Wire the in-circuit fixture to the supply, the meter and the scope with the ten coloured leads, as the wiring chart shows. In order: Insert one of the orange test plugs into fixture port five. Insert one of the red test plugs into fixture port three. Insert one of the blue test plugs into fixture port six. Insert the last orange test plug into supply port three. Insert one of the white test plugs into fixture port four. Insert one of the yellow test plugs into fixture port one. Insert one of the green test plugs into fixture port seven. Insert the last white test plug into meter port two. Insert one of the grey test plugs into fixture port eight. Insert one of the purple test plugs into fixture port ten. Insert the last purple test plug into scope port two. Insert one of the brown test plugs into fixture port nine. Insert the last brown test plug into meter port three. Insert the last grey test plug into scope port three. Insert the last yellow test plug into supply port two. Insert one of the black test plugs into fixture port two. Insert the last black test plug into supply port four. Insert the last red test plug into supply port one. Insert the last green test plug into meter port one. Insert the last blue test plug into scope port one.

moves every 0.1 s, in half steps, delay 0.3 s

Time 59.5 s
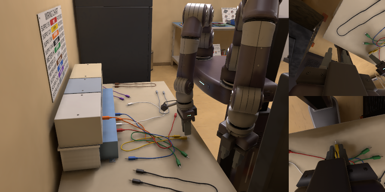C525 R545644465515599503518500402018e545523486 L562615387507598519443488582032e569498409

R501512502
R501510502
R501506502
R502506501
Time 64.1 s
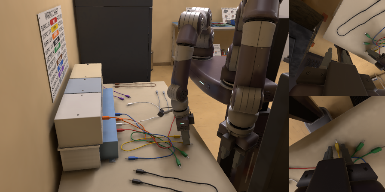C525 R543648456524597498487501401030e540529484 L562615387507598519443488582032e569498409

R501502502
hold
R501500504500500500470
hold
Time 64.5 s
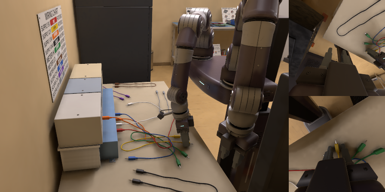C525 R542650456524597497487501401030e540531484 L562615387507598519443488582032e569498409

hold
hold
hold
hold
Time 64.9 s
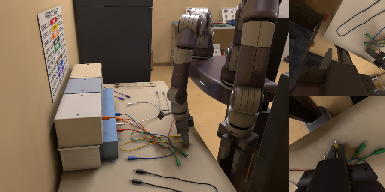C525 R542650456524597497486501401011e540531484 L562615387507598519443488582032e569498409

R501490502
R501478502
R501464502501502502500
R496452499501506502500
R489446499505518503500
R479444498507532504500
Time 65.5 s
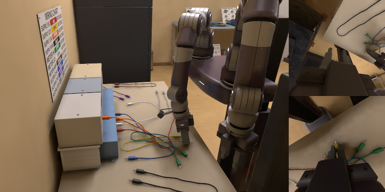C525 R542647456524597497486501401011e540527485 L562615387507598519443488582032e569498409

R467448495510548507500
R458452491511560509500
R452456491512570511500
R450460491510574512500
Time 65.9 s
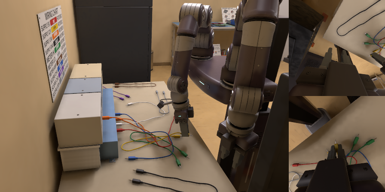C525 R539636455520598496469503405011e540518488 L562615387507598519443488582032e569498409

R450460491508576512500
R450460491506576513500
R449462489504576513500
R447464490501576512500
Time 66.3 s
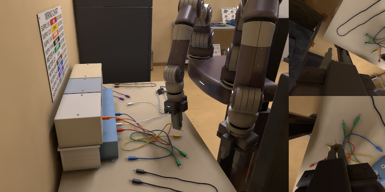C525 R528626453510599496424505435011e539512491 L562615387507598519443488582032e569498409

R443472489499576511500
R441482490497576511500
R439492490495576512500
R437496489493576512500
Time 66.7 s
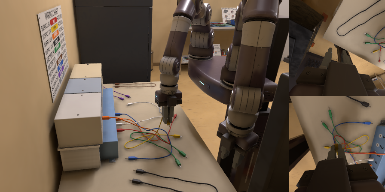C525 R517619450499600496401498486011e538509493 L562615387507598519443488582032e569498409

R437500489491574513500
R436502487489576512500
R440506488485574513500
R443514489483574513500
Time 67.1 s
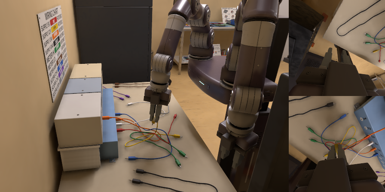C525 R503617447488599496410491542011e534512492 L562615387507598519443488582032e569498409

R450524491482570511500
R454536492482566509500
R465548495484552509500
R474556497488538508500
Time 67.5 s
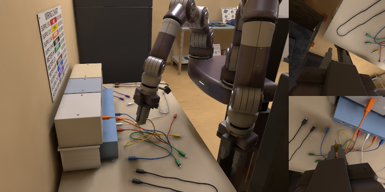C525 R489620445477597495447491584011e530519491 L562615387507598519443488582032e569498409

R483560499491522505500
R491560498495510504500
R496552501
R499538502
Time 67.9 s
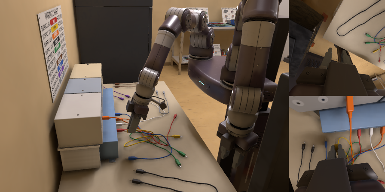C525 R482631443470595495480499598011e527530488 L562615387507598519443488582032e569498409

R501524502
R502514501
hold
hold
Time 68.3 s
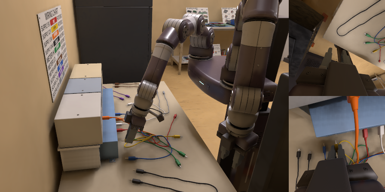C525 R480641443469595495483500599011e526537487 L562615387507598519443488582032e569498409

hold
hold
hold
R494498502
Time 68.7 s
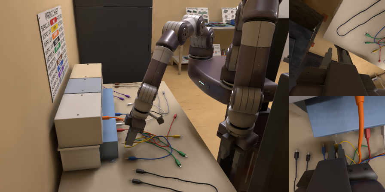C525 R481642443469595495483500598011e526538486 L562615387507598519443488582032e569498409

R487500504499498502500
R486500502
R487498499
R487496499
R485498500
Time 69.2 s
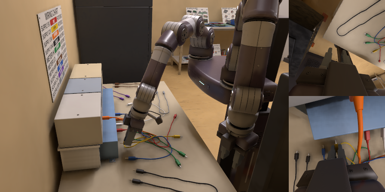C525 R478642443468595494482500598011e525539487 L562615387507598519443488582032e569498409

R485498498
R481498499
R479498498
R477498498
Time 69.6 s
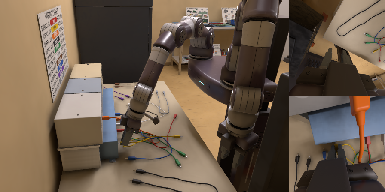C525 R476642442468595494481500598011e523540487 L562615387507598519443488582032e569498409

R474498497
R472498497
R477498498
R481498499
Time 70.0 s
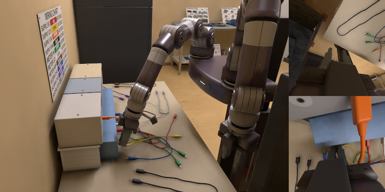C525 R474642442470595494481500598011e522542487 L563615387507598519443488582032e569498409

R487498499
R494498502
R496498501
hold
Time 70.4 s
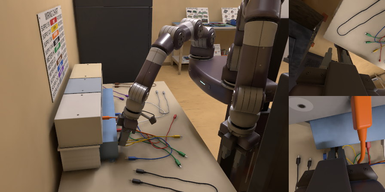C525 R473642442470595494481500598011e522542487 L563615387507598519443488582032e569498409

hold
R495498504499500502519
R499498502
R504500501
R508498500
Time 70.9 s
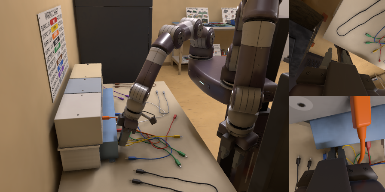C525 R473642442469595494482500598011e522542487 L562615387507598519443488582032e569498409

hold
hold
hold
hold
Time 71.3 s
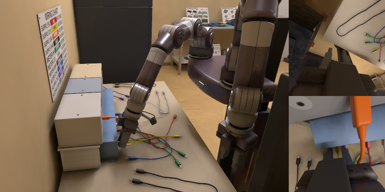C525 R474642442468595494482501598030e523541487 L562615387507598519443488582032e569498409

hold
R505490503
R509482504
R518466503502498499500
R524452506501494498500
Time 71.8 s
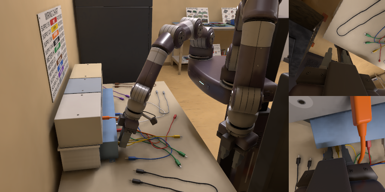C525 R474642442468595494482500598030e523540487 L562615387507598519443488582032e569498409

R532434501503482497500
R537422498507466494500
R548418493508450492500
R557422488507438490500
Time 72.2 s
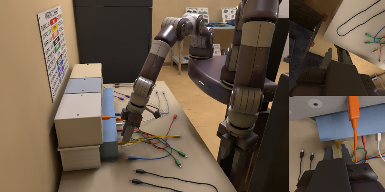C525 R478634442469595493478500598030e525534488 L562615387507598519443488582032e569498409

R570434482507430490500
R583448479506426490500
R590470474504424493500
R594492471500424494500
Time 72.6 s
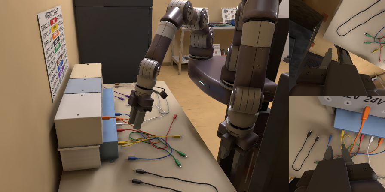C525 R488618440478597487442497581030e529519491 L562615387507598519443488582032e569498409

R591516468496424495500
R583536470495426495500
R579556471493426496500
R573568471489428497500
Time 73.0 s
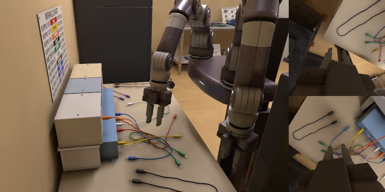C525 R510614433493598480405500531030e537512491 L562615387507598519443488582032e569498409

R561574474487438499500
R548570480488450501500e502554470 Le500502500
R534562488492466500500
R519548495494482500500
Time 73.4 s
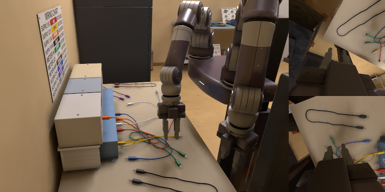C525 R524628426507596474402501480030e540522485 L562615387507598519443488582032e569498409

R510534497496492499500
R504522501
hold
hold
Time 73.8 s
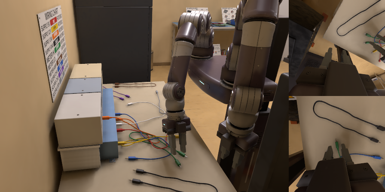C525 R529639424511595472407500464030e540529482 L562615387507598519443488582032e569498410

R501498502
hold
hold
R501516502
R501534504
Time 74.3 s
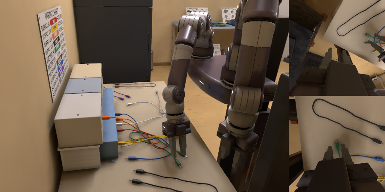C525 R529641424511595471407500464030e539532481 L562615387507598519443488582032e569498410

R501534504
R501526504
R501518502
R503512503
